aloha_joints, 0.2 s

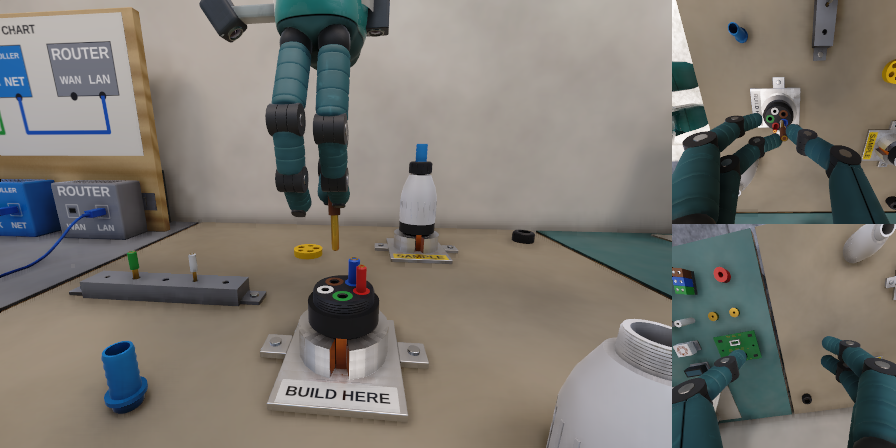R joints 105 87 -61 107 108 -103 -35, 449 -309 1059, 0 -1 -100, 13 99 -1, 83, tips 0 -51 145, 12 49 147, -12 50 147. L joints 109 46 -65 109 -81 97 83, 417 38 987, 0 0 -100, 100 -7 -1, 14, tips 0 11 145, 12 -31 146, -12 -9 144. Torso joints 430. Base. Head 6 14. Camera 196 9 1015, 96 9 -25, 10 -100 0
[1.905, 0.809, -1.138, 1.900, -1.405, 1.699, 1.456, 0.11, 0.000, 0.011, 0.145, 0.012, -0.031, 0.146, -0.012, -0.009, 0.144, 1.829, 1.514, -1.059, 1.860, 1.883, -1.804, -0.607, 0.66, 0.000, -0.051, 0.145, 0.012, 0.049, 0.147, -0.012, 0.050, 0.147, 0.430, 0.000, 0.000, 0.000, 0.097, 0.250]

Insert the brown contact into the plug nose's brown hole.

[1.882, 0.802, -1.153, 1.910, -1.433, 1.679, 1.460, 0.00, 0.000, 0.008, 0.144, 0.012, -0.031, 0.146, -0.012, -0.005, 0.143, 1.828, 1.515, -1.059, 1.860, 1.884, -1.803, -0.608, 0.66, 0.000, -0.051, 0.145, 0.012, 0.050, 0.147, -0.012, 0.050, 0.147, 0.430, 0.000, 0.000, 0.000, 0.098, 0.250]
